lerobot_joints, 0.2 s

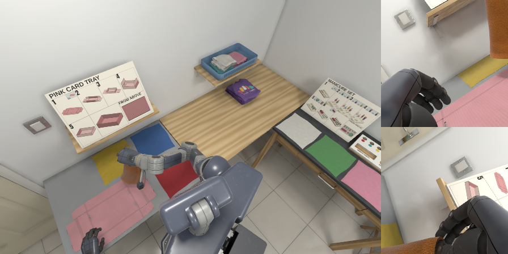R joints 24 56 -60 123 10 -93 25, 505 -67 338, 53 -14 -83, 79 43 43, 0, tips 15 43 122, 21 56 125, 4 56 124, -12 53 122, -28 55 109. L joints 6 -4 38 104 73 -83 -68, 423 254 120, 42 -42 -81, -73 37 -57, 35, tips 15 -22 124, 21 -72 125, 4 -72 125, -13 -73 122, -28 -75 109. Torso joints 583. Base. Camera 7 106 1225, 32 -49 -81, -82 -57 2
{"right_j1.pos": 24.4, "right_j2.pos": 56.0, "right_j3.pos": -60.3, "right_j4.pos": 122.9, "right_j5.pos": 9.8, "right_j6.pos": -93.4, "right_j7.pos": 25.0, "right_grip.pos": 0, "right_thumb_x.pos": 15.0, "right_thumb_y.pos": 42.5, "right_thumb_z.pos": 122.4, "right_index_x.pos": 21.1, "right_index_y.pos": 56.5, "right_index_z.pos": 124.6, "right_middle_x.pos": 4.1, "right_middle_y.pos": 55.7, "right_middle_z.pos": 123.8, "right_ring_x.pos": -12.3, "right_ring_y.pos": 53.1, "right_ring_z.pos": 121.9, "right_little_x.pos": -27.9, "right_little_y.pos": 54.7, "right_little_z.pos": 109.1, "left_j1.pos": 5.9, "left_j2.pos": -3.8, "left_j3.pos": 37.9, "left_j4.pos": 103.7, "left_j5.pos": 73.2, "left_j6.pos": -82.8, "left_j7.pos": -67.8, "left_grip.pos": 37, "left_thumb_x.pos": 14.6, "left_thumb_y.pos": -21.5, "left_thumb_z.pos": 124.2, "left_index_x.pos": 21.2, "left_index_y.pos": -71.6, "left_index_z.pos": 125.5, "left_middle_x.pos": 3.7, "left_middle_y.pos": -72.2, "left_middle_z.pos": 125.3, "left_ring_x.pos": -12.8, "left_ring_y.pos": -72.6, "left_ring_z.pos": 121.5, "left_little_x.pos": -27.8, "left_little_y.pos": -74.7, "left_little_z.pos": 109.4, "t1.pos": 583.5, "forward.pos": 0.0, "left.pos": 0.0, "turn_left.pos": 0.0}

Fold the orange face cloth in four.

{"right_j1.pos": 24.3, "right_j2.pos": 56.0, "right_j3.pos": -60.3, "right_j4.pos": 122.9, "right_j5.pos": 9.7, "right_j6.pos": -93.3, "right_j7.pos": 25.1, "right_grip.pos": 0, "right_thumb_x.pos": 16.4, "right_thumb_y.pos": 52.9, "right_thumb_z.pos": 117.7, "right_index_x.pos": 20.1, "right_index_y.pos": 49.5, "right_index_z.pos": 122.0, "right_middle_x.pos": 4.2, "right_middle_y.pos": 55.0, "right_middle_z.pos": 123.2, "right_ring_x.pos": -12.4, "right_ring_y.pos": 53.1, "right_ring_z.pos": 121.9, "right_little_x.pos": -27.9, "right_little_y.pos": 54.7, "right_little_z.pos": 109.1, "left_j1.pos": 5.9, "left_j2.pos": -3.7, "left_j3.pos": 38.0, "left_j4.pos": 103.6, "left_j5.pos": 73.2, "left_j6.pos": -82.9, "left_j7.pos": -67.9, "left_grip.pos": 37, "left_thumb_x.pos": 14.7, "left_thumb_y.pos": -21.3, "left_thumb_z.pos": 124.3, "left_index_x.pos": 21.1, "left_index_y.pos": -71.6, "left_index_z.pos": 125.5, "left_middle_x.pos": 3.8, "left_middle_y.pos": -72.2, "left_middle_z.pos": 125.3, "left_ring_x.pos": -12.8, "left_ring_y.pos": -72.6, "left_ring_z.pos": 121.5, "left_little_x.pos": -27.0, "left_little_y.pos": -74.6, "left_little_z.pos": 109.4, "t1.pos": 583.5, "forward.pos": -27.4, "left.pos": -51.5, "turn_left.pos": -2.1}
